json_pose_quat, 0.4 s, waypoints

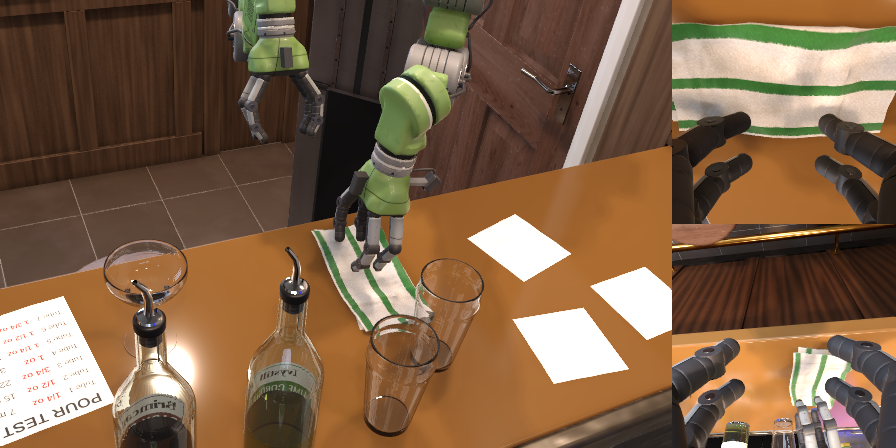R 445 19 1197, 32 28 -91, -65 76 0, 66, tips 18 -41 147, 18 41 147, -18 41 147, -18 -41 147. L 599 211 1136, 11 -14 -98, 76 65 0, 50, tips 18 33 146, 18 -33 146, -18 -33 146, -18 34 146. Camera 1470 397 1894, -75 -20 -63, -33 94 11
{"right": {"position": [0.445, 0.019, 1.197], "rotation": [0.203, -0.340, 0.915, 0.076], "gripper": 0.066, "thumb": [0.018, -0.041, 0.147], "index": [0.018, 0.041, 0.147], "middle": [-0.018, 0.041, 0.147], "ring": [-0.018, -0.041, 0.147]}, "left": {"position": [0.599, 0.211, 1.136], "rotation": [0.080, 0.418, 0.904, -0.038], "gripper": 0.050, "thumb": [0.018, 0.033, 0.146], "index": [0.018, -0.033, 0.146], "middle": [-0.018, -0.033, 0.146], "ring": [-0.018, 0.034, 0.146]}}

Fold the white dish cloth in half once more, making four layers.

{"right": {"gripper": 0.065, "middle": [-0.018, 0.041, 0.146]}, "left": {"position": [0.592, 0.221, 1.112], "rotation": [0.041, 0.436, 0.899, -0.017], "gripper": 0.039, "thumb": [0.018, 0.030, 0.146], "index": [0.018, -0.029, 0.146], "middle": [-0.018, -0.029, 0.146], "ring": [-0.018, 0.029, 0.146]}}
